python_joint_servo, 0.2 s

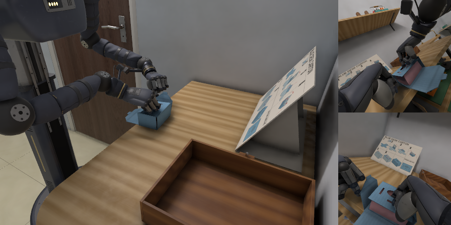R joints 22 17 -86 103 -36 -68 103, 388 87 48, 33 36 -87, 93 -1 36, 0, tips 21 44 80, 17 50 125, 7 44 74, -10 40 66, -22 39 60. L joints -30 21 4 105 107 -44 -95, 356 184 45, 42 -49 -77, -56 52 -64, 0, tips 21 -44 80, 17 -49 125, 6 -43 74, -10 -40 66, -22 -39 60. Torso joints 781. Base. Camera 698 -604 478, -30 81 -51, 94 34 0
right.servo_j([0.386, 0.302, -1.500, 1.804, -0.636, -1.185, 1.795])
right.gripper.move(0.000)
right.move_thumb(0.021, 0.044, 0.080)
right.move_index(0.017, 0.050, 0.125)
right.move_middle(0.007, 0.044, 0.074)
right.move_ring(-0.010, 0.040, 0.066)
right.move_little(-0.022, 0.039, 0.060)
left.servo_j([-0.526, 0.366, 0.075, 1.825, 1.876, -0.763, -1.654])
left.gripper.move(0.000)
left.move_thumb(0.021, -0.044, 0.080)
left.move_index(0.017, -0.049, 0.125)
left.move_middle(0.006, -0.043, 0.074)
left.move_ring(-0.010, -0.040, 0.066)
left.move_little(-0.022, -0.039, 0.060)
torso.move(0.781)
base.move(0.000, 0.000, 0.000)

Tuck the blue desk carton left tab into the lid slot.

right.servo_j([0.385, 0.300, -1.501, 1.796, -0.633, -1.184, 1.794])
right.move_index(0.018, 0.046, 0.124)
right.move_little(-0.022, 0.039, 0.059)
left.servo_j([-0.524, 0.498, -0.055, 1.917, 1.717, -0.503, -1.155])
